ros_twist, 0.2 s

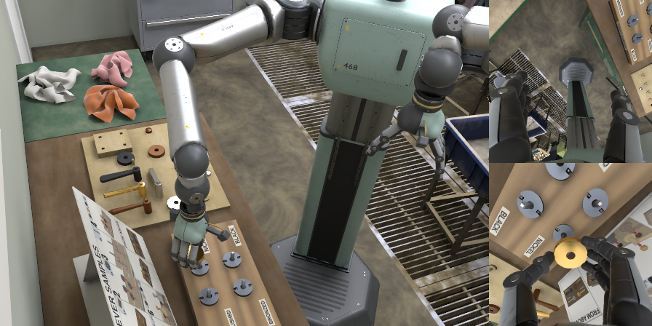R 578 -311 121, 0 0 -100, 100 -8 0, 50, tips 0 -34 145, 23 25 146, 0 34 147, -23 24 146. L 395 116 428, 0 0 -100, 0 -100 0, 126, tips 0 76 145, 23 -74 147, 0 -74 147, -23 -74 147. Base. Camera 1307 -10 1160, -71 -18 -68, -31 95 6

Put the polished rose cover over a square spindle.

right_twist: {linear: {x: 0.142, y: 0.167, z: -0.041}, angular: {x: -0.01, y: -0.01, z: 0.30}}
right_gripper: {position: 0.035}
right_thumb: {thumb_x: 0.000, thumb_y: 0.000, thumb_z: 0.000}
right_index: {index_x: 0.000, index_y: 0.000, index_z: 0.000}
right_middle: {middle_x: 0.000, middle_y: 0.000, middle_z: 0.000}
right_ring: {ring_x: 0.000, ring_y: 0.000, ring_z: 0.000}
left_twist: {linear: {x: 0.000, y: 0.000, z: 0.000}, angular: {x: 0.00, y: 0.00, z: 0.00}}
left_gripper: {position: 0.126}
left_thumb: {thumb_x: 0.000, thumb_y: 0.000, thumb_z: 0.000}
left_index: {index_x: 0.000, index_y: 0.000, index_z: 0.000}
left_middle: {middle_x: 0.000, middle_y: 0.000, middle_z: 0.000}
left_ring: {ring_x: 0.000, ring_y: 0.000, ring_z: 0.000}
cmd_vel: {linear: {x: 0.000, y: 0.000}, angular: {z: 0.00}}
